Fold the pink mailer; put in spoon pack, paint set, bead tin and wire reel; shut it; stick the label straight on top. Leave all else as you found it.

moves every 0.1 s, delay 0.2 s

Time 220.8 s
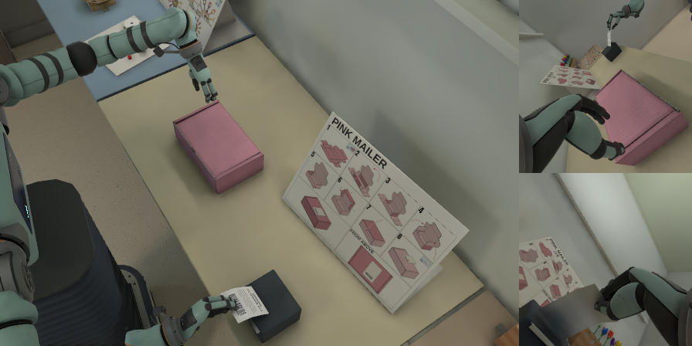C556 R487760346588539528534408522000t513535603i518543605m504543605e421726268 L462763497501600498437502578044t512489605i517433605m504432605e380738504

R504495550501499498500
R504496551501499498500e522538534
R504496552501499498500e523534538
R504496552501499498500e521532541
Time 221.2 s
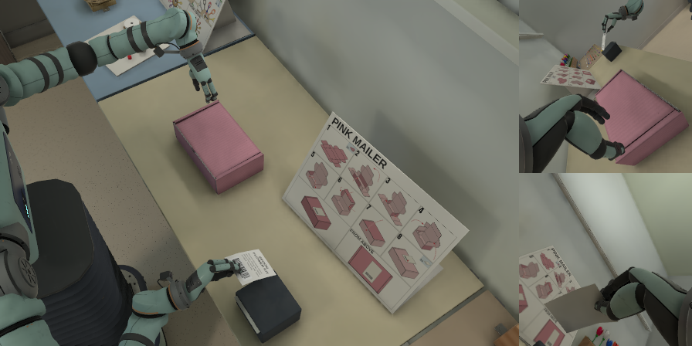C556 R489758367589536529531407520000t513535603i518543605m504543605e429743279 L462764497501600498437502578044t512489605i517433605m504432605e380738504

R504495552501499498500t502515494m500493497e519528544
R504495551502499498500e518523546
R504496551e517518548
R504496551501499498500e515515549
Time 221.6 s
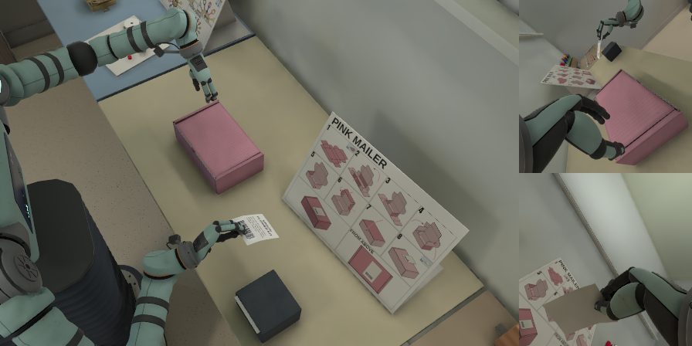C556 R492756390589533531528406518000t513535603i518543605m504543605e437756298 L462763497501600498437502578044t512489605i517433605m504432605e380738504

R503496551501499498500e512512550
R502497550501499499500e510509550
R497497549501499499500e506507549
R492497548e502506548
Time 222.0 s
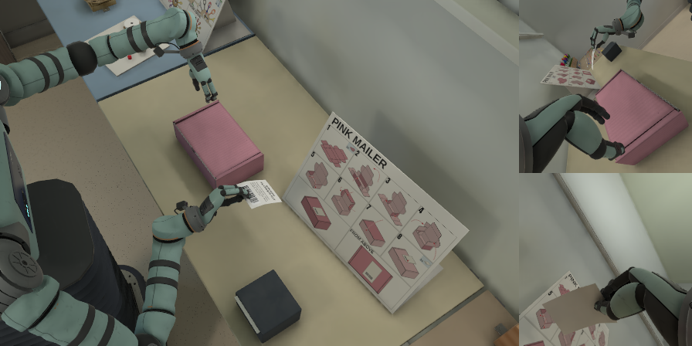C556 R494755413590530532526405517000t514535604i518543605m504543605e442761320 L462764497501600498437502578044t512489605i517433605m504432605e380738505

R486498546500500499500e498505547
R481500545e494504546
R477500543e490504544
R473500542501499500500e487503543
